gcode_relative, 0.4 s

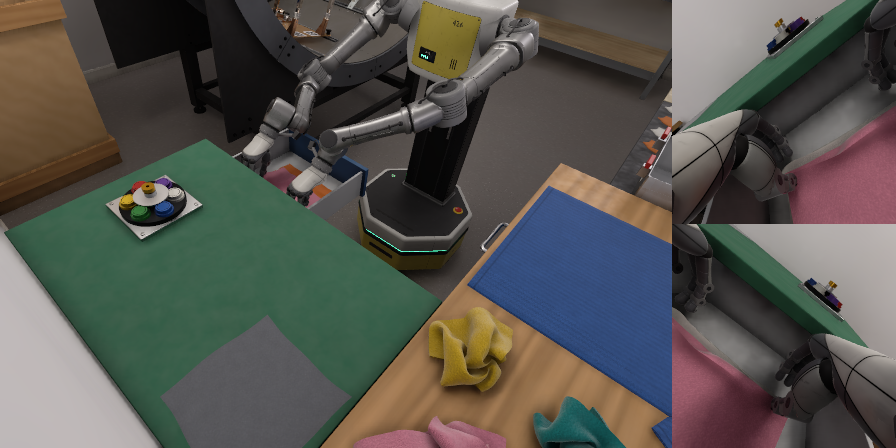R 790 -242 720, 15 0 -99, 99 1 15, 24, tips 15 30 134, 26 71 136, 7 71 135, -11 43 71. L 801 -40 720, 14 -1 -99, -99 6 -14, 24, tips 15 -30 134, 26 -70 135, 6 -71 135, -11 -43 71. Base. Camera 1447 606 1593, -56 -42 -71, -65 76 6

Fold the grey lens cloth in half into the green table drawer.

T1 G91 G1 X2.5 Y0.5 Z-0.2 A0.0 B-1.0 C0.0 S24.6
T2 G91 G1 X3.2 Y-0.2 Z-0.2 A-0.1 B-1.0 C0.0 S25.0
